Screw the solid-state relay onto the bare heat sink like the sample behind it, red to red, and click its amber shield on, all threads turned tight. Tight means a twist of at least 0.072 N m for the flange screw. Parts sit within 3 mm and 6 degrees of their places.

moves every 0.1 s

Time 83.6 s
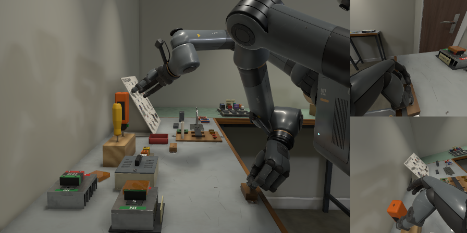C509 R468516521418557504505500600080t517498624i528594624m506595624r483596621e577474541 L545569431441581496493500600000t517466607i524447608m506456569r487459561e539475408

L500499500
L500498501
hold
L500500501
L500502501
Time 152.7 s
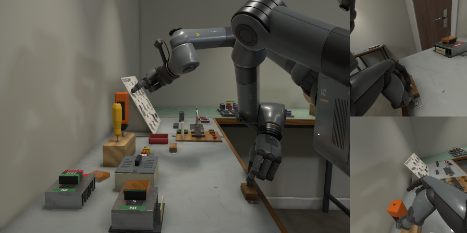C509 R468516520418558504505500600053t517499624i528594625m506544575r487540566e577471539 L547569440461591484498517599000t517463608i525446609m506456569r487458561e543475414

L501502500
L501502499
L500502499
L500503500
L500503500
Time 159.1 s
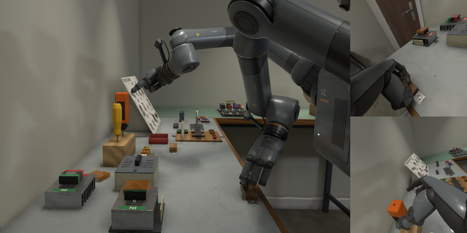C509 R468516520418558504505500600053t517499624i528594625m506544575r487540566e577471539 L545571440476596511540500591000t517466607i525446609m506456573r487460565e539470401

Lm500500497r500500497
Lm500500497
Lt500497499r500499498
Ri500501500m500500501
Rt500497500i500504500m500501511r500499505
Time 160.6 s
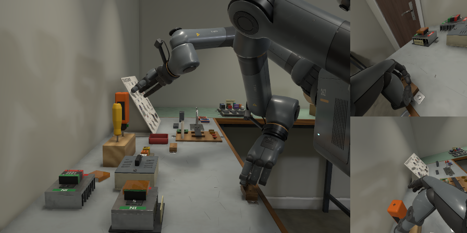C509 R468516520418558504505500600096t516487622i529606623m506607624r482607621e577471539 L545571440476596511540500591000t517465607i525446609m506456569r487459562e539470401

Ri499492501m500489500r501489500 L500497500
Ri500496500m500495500r500496500 L500496500
Ri500499500r500497500 L501495500t501498500i500504498m500500499
Rt500507501i500496500m500499500r500498500 L501493500
Rt500502500i500499500m500499500 L500492500
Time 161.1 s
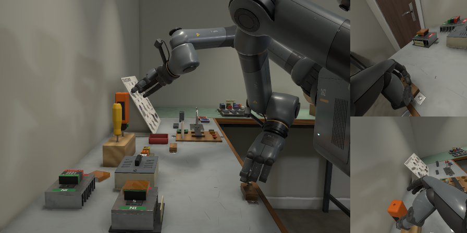C509 R468516520418558504505500600080t517500624i528595625m506597625r483596621e577471539 L546568440476596511540500591000t517464608i524447609m506456569r487459562e539469400

Rt500499500m500498500 L500494500
hold
L500500500
hold
hold
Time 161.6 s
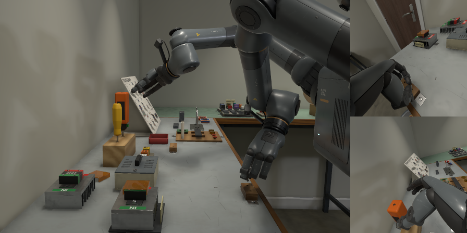C509 R468516520418558504505500600079t516499624i528595625m506595625r483595621e577471539 L545567440476596511540500592000t517464608i524447609m506456569r487459562e539468399

hold
hold
hold
hold
R501500501
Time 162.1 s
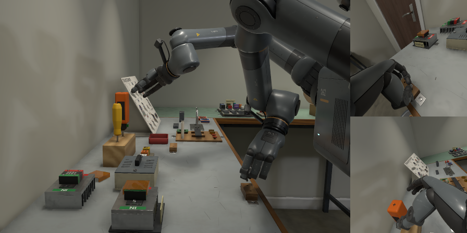C509 R468516520418558504505500600080t516499624i528595625m506595625r483595621e577471539 L545567440476596511540500591000t517464608i524448609m506456569r487459562e539468399

hold
hold
hold
L500502498
L500503497
L501503498
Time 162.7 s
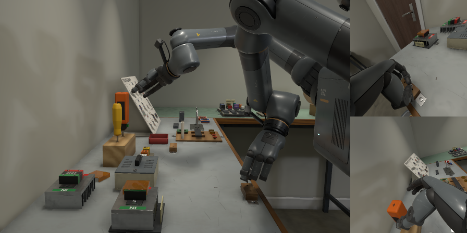C509 R468516521418558504505500600080t516499624i528595625m506595625r483595621e578471539 L545567439476596511540500591000t517464608i524448609m506456569r487459562e539468399

L501502500
L500501500
hold
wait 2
L500501500
L500502500
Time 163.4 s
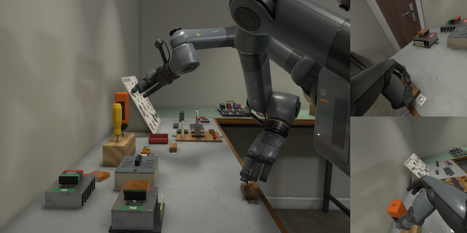C509 R468516521418558504505500600080t516499624i528595625m506595625r483595621e578471539 L546568439476596511540500591000t517464608i524448609m506456569r487459562e539469399

L500503500
L500503500
L500503500
L501503500
Lt500497498
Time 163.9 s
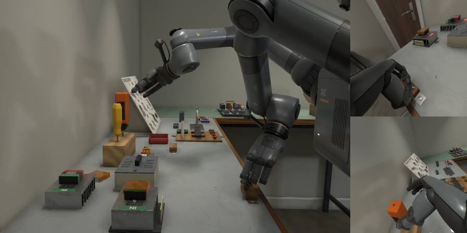C509 R468516521418558504505500600080t516499624i528595625m506595625r483595621e578471539 L546570440476596511540500592000t518463608i524449608m506456569r487459562e539470400

Lt500498499i500501500
hold
hold
L500494500500498500500i500499500m500500501
L500489500500495500500t500503500i500495500m500500503r500501502
L500490501501487501500t500506501i501490501m500500505r500501504
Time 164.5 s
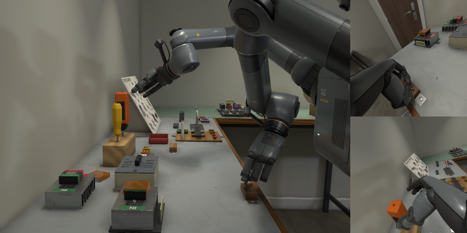C509 R468516521418558504505500600080t516499624i528595625m506595625r483595621e578471539 L546568439476596510537500593000t517462607i524448608m506456570r487459562e539469399

L499495503502480502500t500507501i501490501m500500505r500501505
L499498503502476502500t500505500
L499499503502475502500m500500502
L499499502501475501500
L499499502501475501500
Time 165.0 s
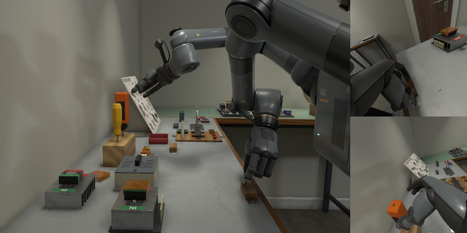C509 R468516521419558504505500600080t516499624i528595625m506595625r483595621e578471539 L545566440470595502499497600005t517469607i525438609m506456575r487460567e537472400

L499500502501475502500
L499500502501475502500
L499500502501475501500
L498500501501476501500
L498501501501476501500e496504495
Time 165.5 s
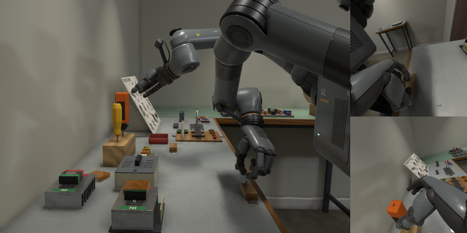C509 R468516521418558504505500600080t516499624i528595625m506595625r483595621e578471539 L544566441470595489453495588006t517469607i525438609m506456575r487460567e534476399

L499501501500475500500
L499501502500475500500
L499501502501475501500
L499500501501475501500
L499500501501475501500
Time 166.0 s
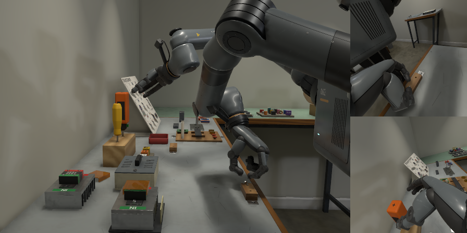C509 R468516521418558504505500600080t516499624i528595625m506595625r483595621e578471539 L544566441477595478418493556006t517469607i525438609m506456575r487460567e532479394

L499500501500476501500
L499500501500476500500
L499501502501475500500
L500501501501475501500
L500500501500475501500
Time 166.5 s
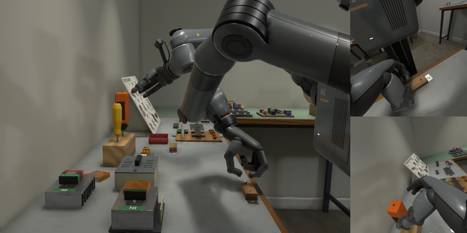C509 R468516521418558504505500600080t516499624i528595625m506595625r483595621e578471539 L544567442490595470401492508006t517469607i525438609m506456575r487460567e529481386

L500499501500475501500
L500500501500476501500e500497482
L499500501500476501500
L500500501501475501500
L500500501501475501500
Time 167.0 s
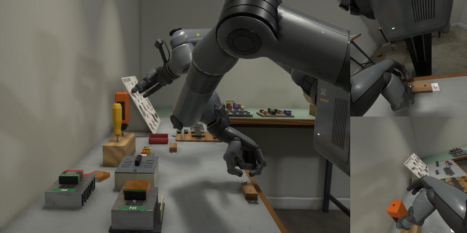C509 R468516521418558504505500600080t516499624i528595625m506595625r483595621e578471539 L544567442502595468407490466006t517469607i525438609m506456575r487460567e529480376

L500499501500475500500
L500500501500476500500
L500503500500480501500
L500504500500484501500
L500503500500491500500
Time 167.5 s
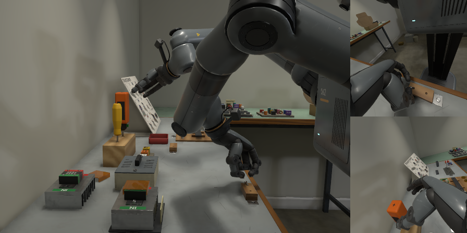C509 R468516521418558504505500600080t516499624i528595625m506595625r483595621e578471539 L544567443514595472430489430006t517469607i525438609m506456575r487460567e531479366

L500501500500497500500
hold
hold
hold
L500503500
